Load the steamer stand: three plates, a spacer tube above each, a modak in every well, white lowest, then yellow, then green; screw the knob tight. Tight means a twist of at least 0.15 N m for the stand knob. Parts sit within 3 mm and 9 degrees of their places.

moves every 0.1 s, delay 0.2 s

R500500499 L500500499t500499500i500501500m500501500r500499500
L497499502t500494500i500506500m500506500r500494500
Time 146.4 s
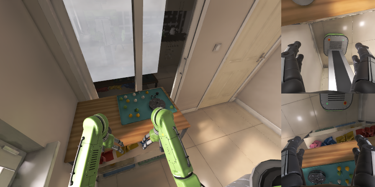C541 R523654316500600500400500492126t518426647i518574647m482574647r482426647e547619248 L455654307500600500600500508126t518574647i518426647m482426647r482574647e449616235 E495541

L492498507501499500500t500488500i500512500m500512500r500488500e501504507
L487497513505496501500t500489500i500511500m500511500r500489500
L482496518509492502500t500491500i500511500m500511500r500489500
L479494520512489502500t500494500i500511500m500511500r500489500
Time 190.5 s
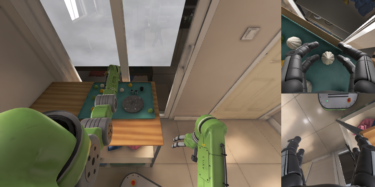C546 R563651294500600500409500542126t518426647i518574647m482574647r482426647e550616223 L434658440472584547586500551045t518530647i518470647m482470647r482530647e456604333 E525546

hold
L501499498500500499500t500497500i500503500m500503500r500497500
Lt500492500i500508500m500508500r500492500
L501499499t500497500i500502500m500502500r500498500
Lt500496499i500507499m500507499r500493499
Lt500498500i500502500m500502500r500498500
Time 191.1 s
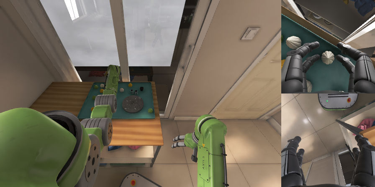C546 R563651294500600500409500542126t518426647i518574647m482574647r482426647e550616223 L434658440473584547586500551038t518527647i518473647m482473647r482527647e456604333 E525546

Lt500496500i500505500m500504500r500495500
Lt500496500i500504500m500499500r500501500
Lt500499500i500502500m500502500r500498500
Lt500496499i500507498m500509498r500491498
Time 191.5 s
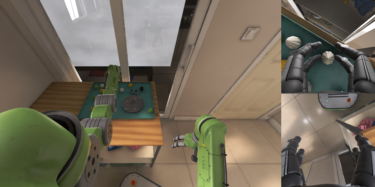C546 R563651294500600500409500542126t518426647i518574647m482574647r482426647e550616223 L434658440473584547586500551029t518523646i518477646m482476647r482524647e456604333 E525546

Lt500493497i500512495m500515495r500485495
Lt500491497i500513495m500517494r500483494
hold
Lt500498499i500503499
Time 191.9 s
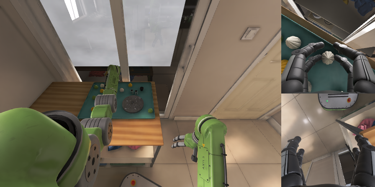C546 R563651294500600500409500542126t518426647i518574647m482574647r482426647e550616223 L434658440473584547586500551016t518517645i518485644m482477646r482523646e456604333 E525546

hold
L500498498
hold
L500498498
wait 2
L501491498
L500483497
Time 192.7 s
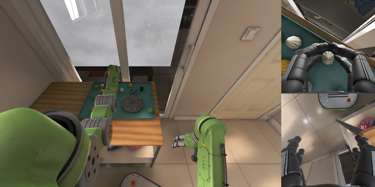C546 R563651294500600500409500542126t518426647i518574647m482574647r482426647e550616223 L434658440473584547586500551003t518512643i518493641m482477646r482522646e456604333 E525546

L495471493500498500500
L488465486499497500500
L478468476500496500500
L470480466500495501500
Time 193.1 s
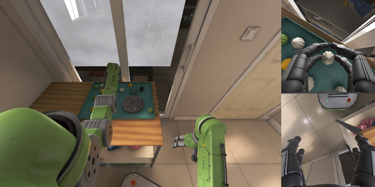C546 R563651294500600500409500542126t518426647i518574647m482574647r482426647e550616222 L433651439472584547586500552003t518512643i518493641m482477646r482522646e456604332 E525546

L465491462499494500500
L464496461499494500500
L464499460499494500500
R501500499 L464500460499494500500
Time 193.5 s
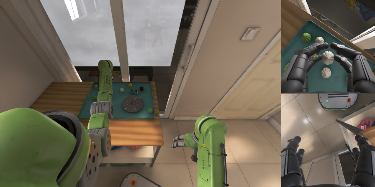C546 R563651294500600500409500542126t518426647i518574647m482574647r482426647e550616223 L422642426469584545582499557003t518512643i518493641m482477646r482522646e451609324 E525546

L464500460499494501500
L463500460499494501500
L463500460500494500500
L463500460500494500500
